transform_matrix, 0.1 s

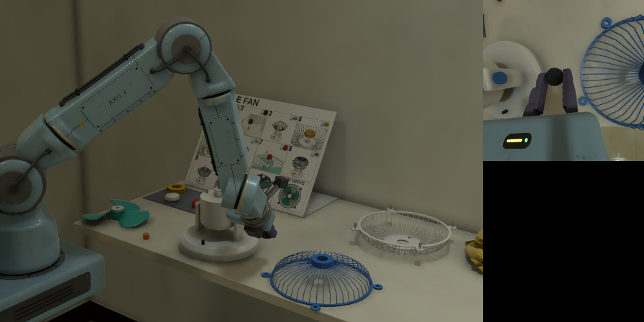R 531 -276 79, 70 6 -72, 8 -100 0, 24. Camera -748 -1129 735, 77 56 -30, 60 -80 2
matrix: 0.714 0.081 0.695 0.531 0.057 -0.997 0.057 -0.276 0.697 -0.001 -0.717 0.079; gripper: 0.024

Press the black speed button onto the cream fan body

matrix: 0.711 0.122 0.692 0.492 0.086 -0.993 0.086 -0.236 0.697 -0.001 -0.717 0.079; gripper: 0.000
